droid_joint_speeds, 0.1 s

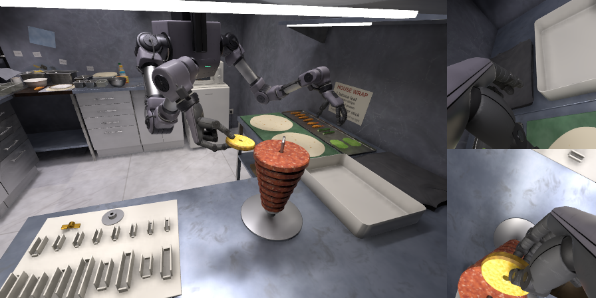R joints 38 14 104 38 -110 144, 630 -258 323, 62 71 -32, -9 -34 -94, 8, tips 15 34 124, 21 58 125, 5 57 125, -12 42 56, -28 39 51. L joints 28 26 95 26 -86 2, 592 424 207, 0 0 -100, -100 0 0, 96, tips 15 12 123, 26 -105 124, 5 -106 125, -16 -106 122, -40 -102 103. Torso joints 573. Base. Camera 1020 -592 590, -67 55 -50, 63 78 1

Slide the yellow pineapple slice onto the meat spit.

[0.36, -0.37, -0.51, 0.10, 0.17, 0.09, 1.00, 0.000, 0.000, 0.000, 0.000, 0.000, 0.000, 0.000, 0.000, 0.000, 0.000, 0.000, 0.000, 0.000, 0.000, 0.000, 0.00, -0.01, 0.00, 0.00, 0.00, 0.00, 0.00, 0.000, 0.000, 0.000, 0.000, 0.000, 0.000, 0.000, 0.000, 0.000, 0.000, 0.000, 0.000, 0.000, 0.000, 0.000, 0.000, 0.000, 0.000, 0.00]
